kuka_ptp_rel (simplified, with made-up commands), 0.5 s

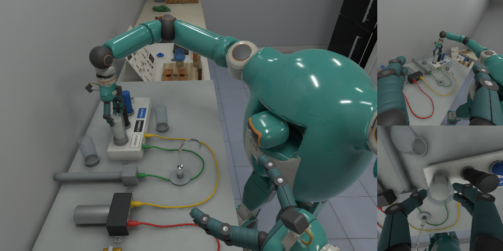R joints 70 94 -59 95 99 -85 152, 439 -469 979, 1 0 -100, -67 -74 -1, 48, tips 0 -33 145, 12 31 147, -12 33 146. L joints 47 43 10 104 -58 79 -113, 438 149 1204, 2 -100 -7, -97 -4 25, 126, tips 0 75 145, 12 -74 147, -12 -74 147. Torso joints 471. Base. Camera 647 328 1554, -44 -65 -63, -82 57 -2

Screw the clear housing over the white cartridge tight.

R: PTP_REL {A1 0.83, A2 -0.01, A3 0.47, A4 -0.48, A5 0.32, A6 -1.34, A7 -0.16}
R: GRIP(53.5)
R: SET_thumb({thumb_x 0.0, thumb_y -16.8, thumb_z 3.2})
R: SET_index({index_x 0.0, index_y 12.4, index_z 1.9})
R: SET_middle({middle_x 0.0, middle_y 13.3, middle_z 1.9})
L: PTP_REL {A1 0.10, A2 -0.05, A3 -0.12, A4 -0.16, A5 -0.07, A6 0.01, A7 -0.06}
